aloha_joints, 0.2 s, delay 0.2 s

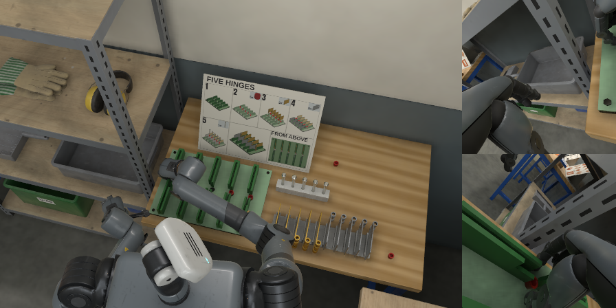R joints 40 8 -59 78 31 -50 -9, 558 153 31, 22 -5 -97, 32 95 3, 18, tips 16 22 124, 26 70 125, 6 44 75, -13 40 66. L joints -26 26 -20 132 -17 -79 60, 385 295 56, 0 0 -100, -82 -57 0, 96, tips 17 13 122, 29 -106 123, 6 -107 125, -18 -107 121. Torso joints 784. Base. Camera -193 -179 1537, 50 8 -86, 11 -99 -3
[-0.459, 0.446, -0.350, 2.303, -0.304, -1.373, 1.046, 1.00, 0.017, 0.013, 0.122, 0.029, -0.106, 0.123, 0.006, -0.107, 0.125, -0.018, -0.107, 0.121, 0.706, 0.142, -1.028, 1.356, 0.543, -0.879, -0.150, 0.19, 0.016, 0.022, 0.124, 0.026, 0.070, 0.125, 0.006, 0.044, 0.075, -0.013, 0.040, 0.066, 0.784, 0.000, 0.000, 0.000]

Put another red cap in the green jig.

[-0.459, 0.445, -0.351, 2.302, -0.305, -1.373, 1.046, 1.00, 0.017, 0.013, 0.122, 0.029, -0.106, 0.123, 0.006, -0.107, 0.125, -0.018, -0.107, 0.121, 0.729, 0.167, -1.029, 1.405, 0.561, -0.914, -0.125, 0.18, 0.016, 0.022, 0.124, 0.026, 0.069, 0.125, 0.006, 0.044, 0.075, -0.013, 0.040, 0.066, 0.785, 0.000, 0.000, -0.001]
